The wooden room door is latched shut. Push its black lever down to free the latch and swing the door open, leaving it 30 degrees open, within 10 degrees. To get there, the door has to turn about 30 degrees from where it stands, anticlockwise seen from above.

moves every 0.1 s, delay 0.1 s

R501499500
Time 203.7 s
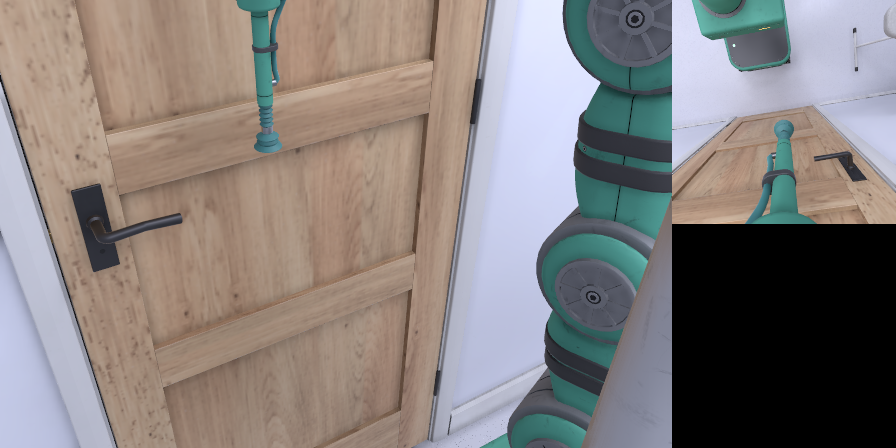C536 R478592413500600500413500450040e550532352

R498501502501500501500
R494504505504500502500
R486509510507500504500
R478515515511500506500
R471520520513500507500
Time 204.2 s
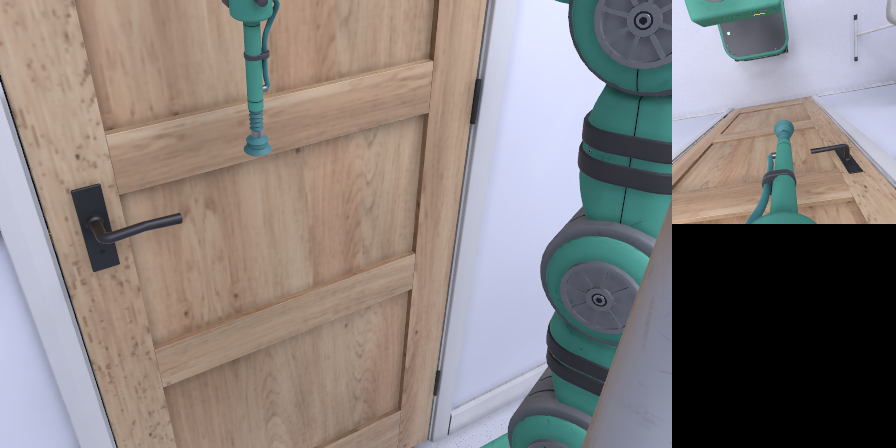C536 R471597417495599510413500450040e551532351

R465523524515500508500
R463527526515500509500
R464528526515500509500
R465528526515500509500
R465528526515499509500
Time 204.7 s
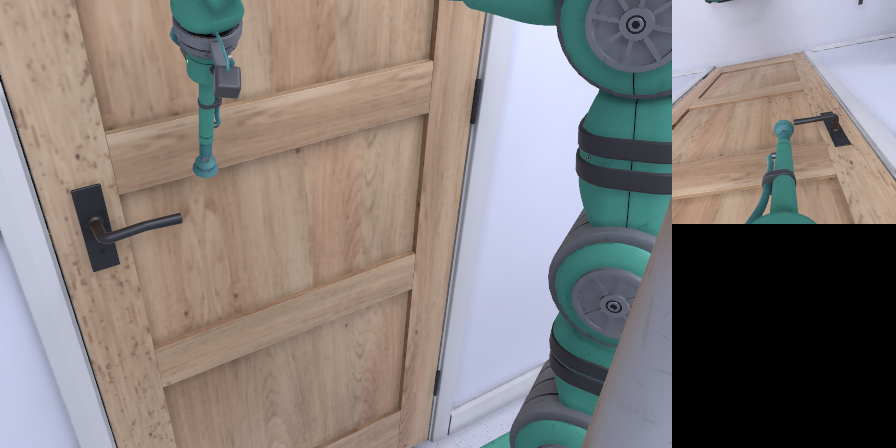C536 R453610429482592534413501451040e549532351

R467529526515499509500
R468530526515500509500
R473526523514500508500
R478521518512499507500
R485516512509499506500
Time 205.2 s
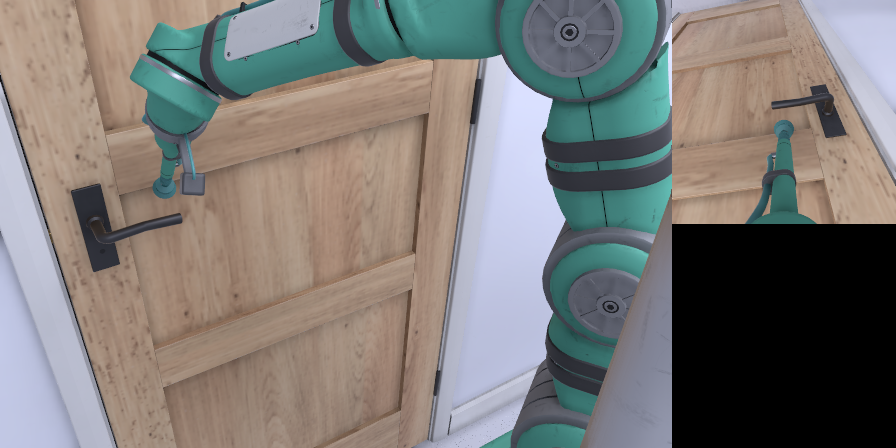C536 R434627442467575557413500450040e538535356

R491510508506500504500
R496504504504500502500
hold
hold
hold
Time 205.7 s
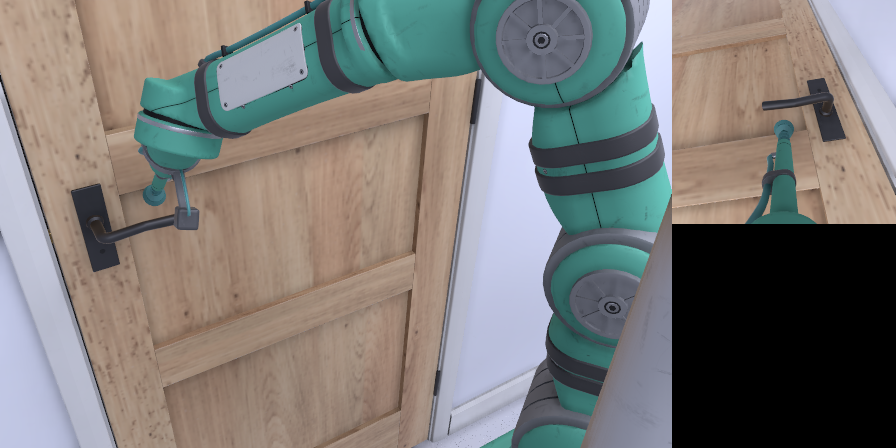C536 R431630444465571561414500450040e536536357

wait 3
R502498501
hold
hold
R500500500
R500505503
